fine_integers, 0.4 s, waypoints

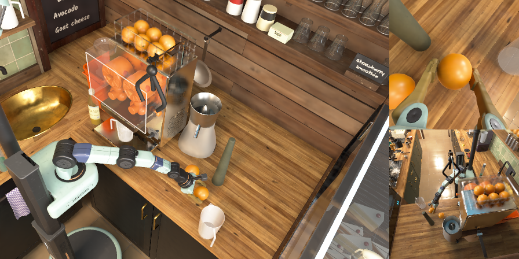R 414 -413 951, 39 -46 -79, -88 -43 -19, 65. Camera -301 -710 2264, 57 32 -76, 61 -78 13
41352,-41346,95081,23456,-15656,9179,6460

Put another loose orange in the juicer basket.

41385,-41281,105772,23442,-15651,9208,6000
